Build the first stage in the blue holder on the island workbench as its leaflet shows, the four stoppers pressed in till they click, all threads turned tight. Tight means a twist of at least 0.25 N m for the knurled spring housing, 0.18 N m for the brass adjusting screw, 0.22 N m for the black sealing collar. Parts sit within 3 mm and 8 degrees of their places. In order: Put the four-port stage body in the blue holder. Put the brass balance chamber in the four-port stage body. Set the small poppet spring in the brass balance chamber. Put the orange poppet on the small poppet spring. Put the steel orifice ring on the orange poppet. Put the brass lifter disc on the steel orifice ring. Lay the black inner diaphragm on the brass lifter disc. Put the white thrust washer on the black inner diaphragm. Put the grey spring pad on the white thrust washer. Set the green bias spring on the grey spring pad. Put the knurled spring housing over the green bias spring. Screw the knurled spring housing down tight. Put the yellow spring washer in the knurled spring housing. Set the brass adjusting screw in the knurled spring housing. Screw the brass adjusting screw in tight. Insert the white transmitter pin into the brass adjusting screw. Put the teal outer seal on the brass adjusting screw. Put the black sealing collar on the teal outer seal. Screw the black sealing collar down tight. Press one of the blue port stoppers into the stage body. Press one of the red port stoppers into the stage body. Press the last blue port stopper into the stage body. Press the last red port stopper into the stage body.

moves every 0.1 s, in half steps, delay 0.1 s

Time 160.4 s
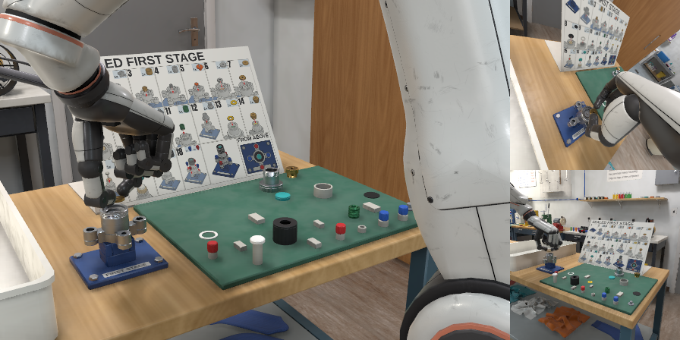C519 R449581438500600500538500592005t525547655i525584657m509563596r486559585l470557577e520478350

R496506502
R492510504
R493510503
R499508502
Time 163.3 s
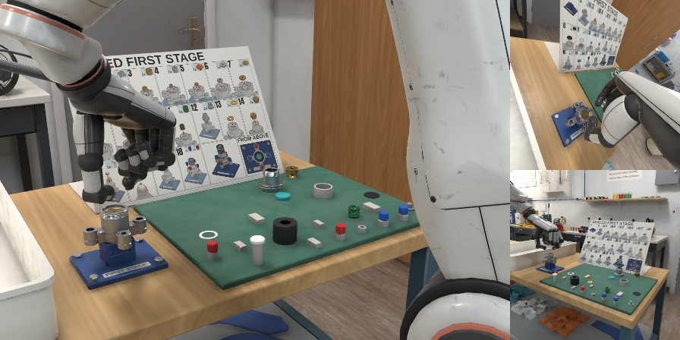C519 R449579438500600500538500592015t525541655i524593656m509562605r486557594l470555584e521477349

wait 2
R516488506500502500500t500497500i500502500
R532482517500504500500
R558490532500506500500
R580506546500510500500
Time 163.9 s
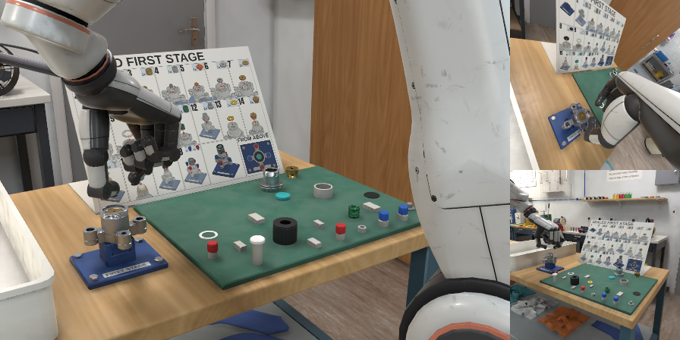C519 R452577440500600500540500592018t525539655i524594656m509562605r486557594l470555584e523477349

R594514554500512500500
R594516554500512500500
R594518554501512498500
R596518555503512499500
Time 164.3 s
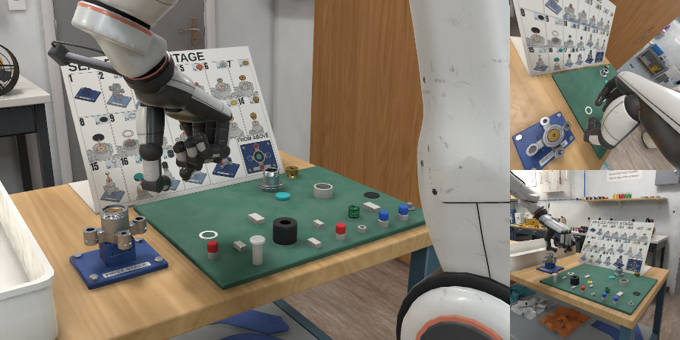C519 R471580451500600499547501588019t525538655i524595656m509562605r486557594l470555584e527476350

R599518554503512499500
R596516555503514499500
R594518554502514497500
R596520555502512497500
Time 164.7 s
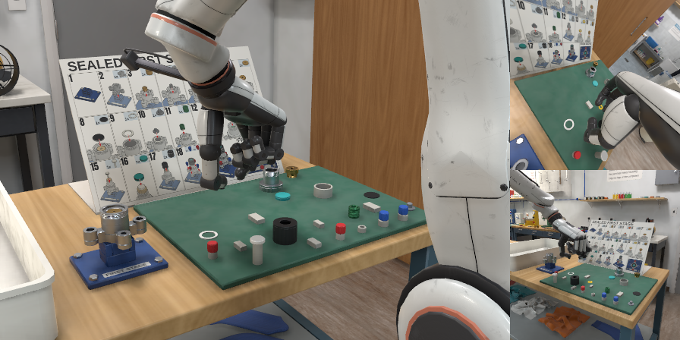C519 R491584463499600499554501584019t525538655i524595656m509562605r486557594l470555584e530477353

R596520555503512499500
R594516554503512499500
R596516555502514497500
R596518555502514497500
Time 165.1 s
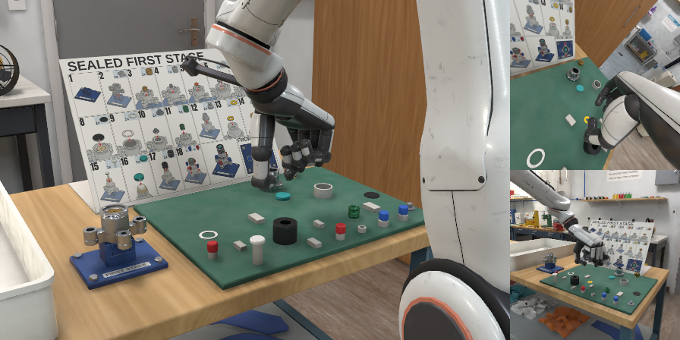C519 R511588474499600499561502579019t525538655i524595656m509562605r486557594l470555584e531478359

R593518555504512498500
R593518555503512499500
R596518555503512499500
R594518554502512497500
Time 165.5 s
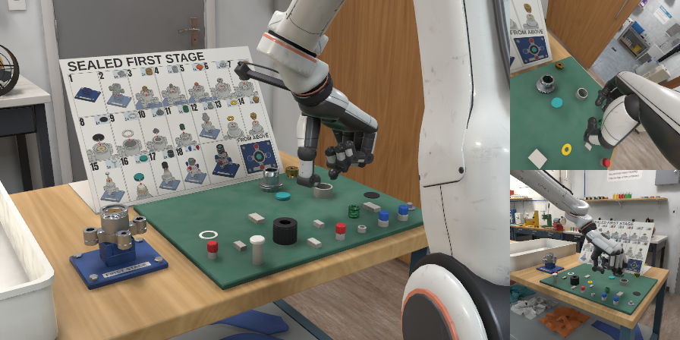C519 R532592487499600499568501573019t525538655i524595656m509562605r486557594l470555584e534481369

R593520555502512497500
R586522551504512498500
R565524536504510498500
R539524521
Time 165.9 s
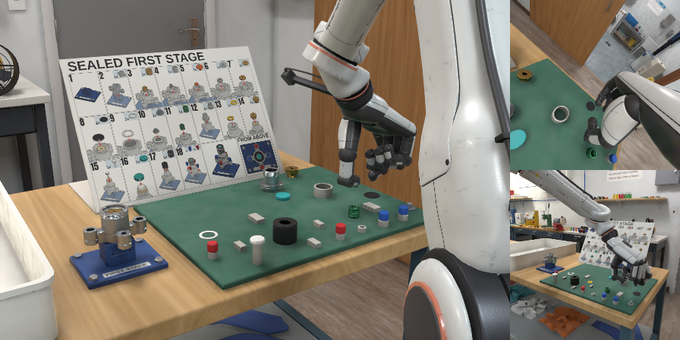C519 R552597498499600499574501567019t525538655i524595656m509562605r486557594l470555584e538486380

R517514511
R505504503
hold
hold
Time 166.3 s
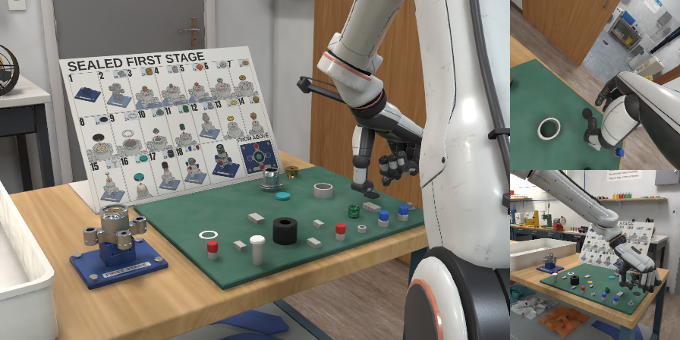C519 R557601502500600500576500565019t525538655i524595656m509562605r486557594l470555584e539489384

hold
R499498497
hold
R498498496
hold
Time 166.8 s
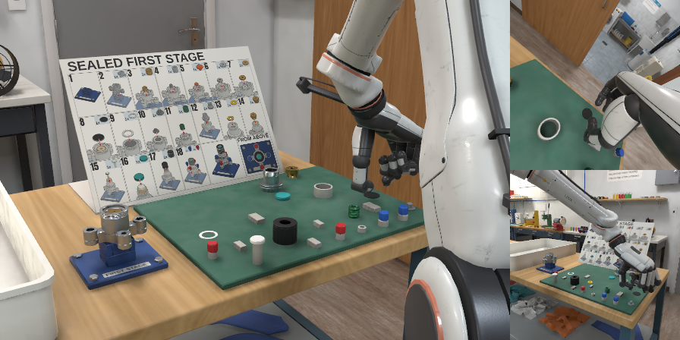C519 R557601502500600500576500565019t525538655i524595656m509562605r486557594l470555584e539489384

R498498496
hold
hold
R492506502
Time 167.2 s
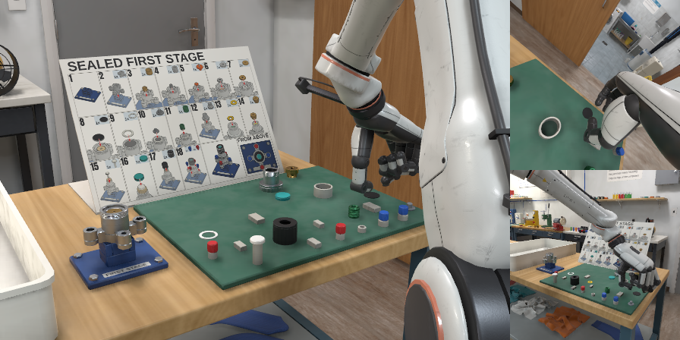C519 R557601501500600500576500565019t525538655i524595656m509562605r486557594l470555584e539488383

R487516505
R489520505
R496516499
R499508497
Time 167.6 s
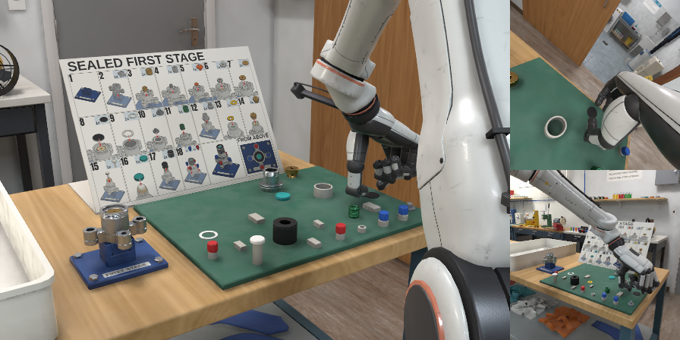C519 R555604502500600500576500565019t525538655i524595656m509562605r486557594l470555584e538490386

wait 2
Rt499500500
hold
Rt500507500i500496501
Rt500506500
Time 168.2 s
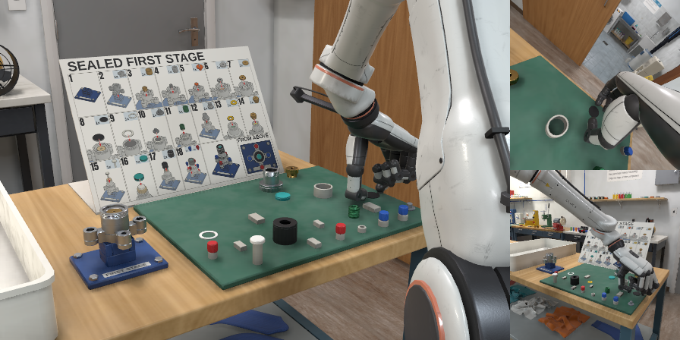C519 R554605502500600500576500565018t524538655i524594656m509562605r486557594l470555584e538490386

Ri500495500
R499502497t500501500i501494500
Ri501494500
R499500497t500501500
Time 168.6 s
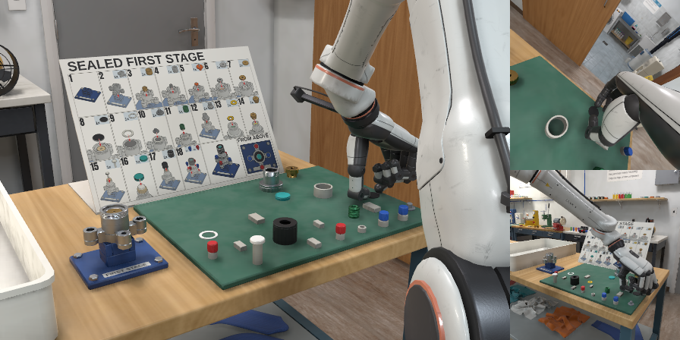C519 R555605502500600500576500565010t524544655i525589657m509562605r486557594l470555584e538490386

Rt500499499i500499499
Rt500501498i500497498m500500498r500500498l500501498
Rt501502498m500500495r500500496l501501496
Rt501504499i501496499r500500496
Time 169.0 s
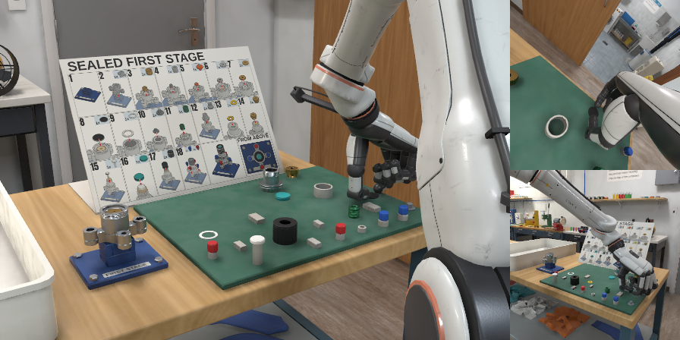C519 R555605502500600500576500565010t524543654i525588656m509562604r486557593l470556583e538490386

Rm500500495r500500496l501501496
Rm500500496r500500496l500501497
Ri500496499m500500496r500500496l500501497
Rm500500496r500501496l500501497
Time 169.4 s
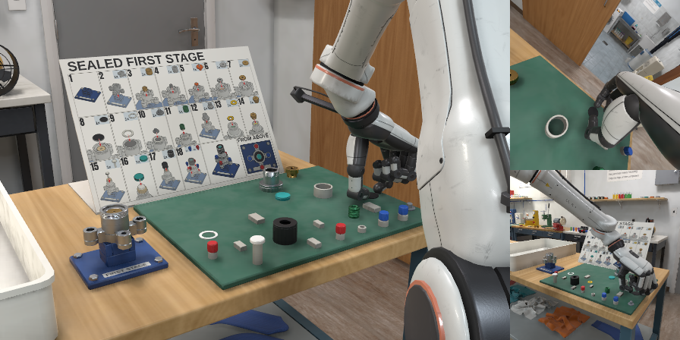C519 R555605502500600500576500565010t525543655i525588656m509562597r486557587l470557578e538490386

Rm500500496r499501496l500501497
hold
Rm500501497r499502498l500501498
hold
hold
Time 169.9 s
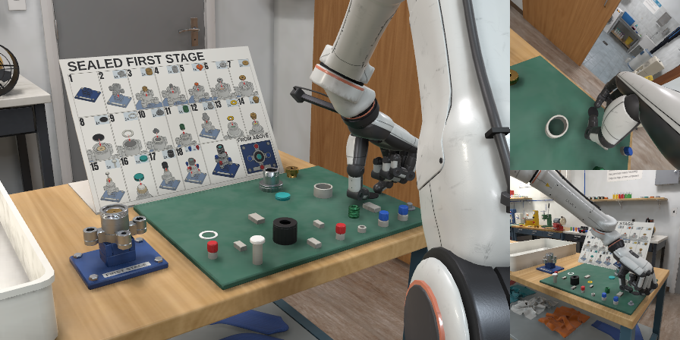C519 R555605502500600500576500565011t525543655i525588657m509563592r486559583l469559574e538490386

R490486491r500501499
R473474482500498500500
R447466467500494500500
R426470453500490500500t500503499i501497499m500500501l501499501
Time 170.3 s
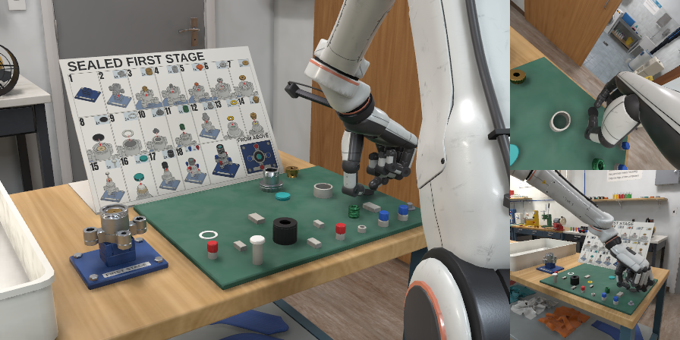C519 R549601499500600500574500567011t525543655i525588657m509563591r486560582l469559574e537487381

R413472444500488500500t500502499m500500503r500500502l501499502
R409478441499488502500t500503499
R407478442499488502500
R407478442497488501500t500504499i500496498
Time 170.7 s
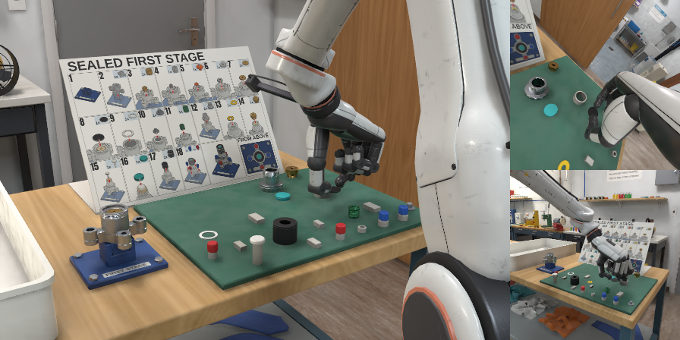C519 R529596487500600501568499573011t524543655i525588657m509563594r486560584l469558576e532482370

R407478442497488501500t500505499i500495498m500500499r500500499l500500499
R408480443497488501500m500500498r500500498
R408478443496488502500
R408478443498488503500
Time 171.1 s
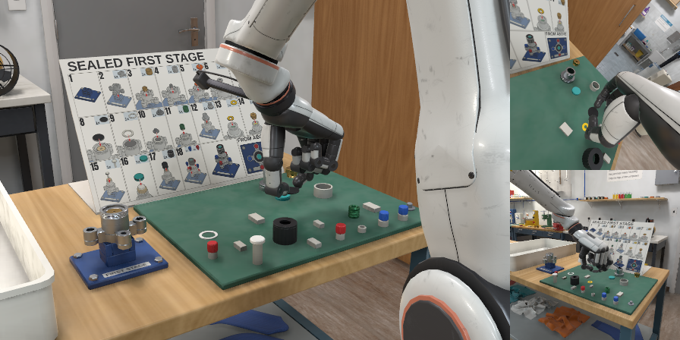C519 R512592476501600501563498578011t524543655i525587657m509563593r486560583l469558575e530479363

R409478441499486502500
R407478442497486501500
R408478443496488502500
R407480442496488502500
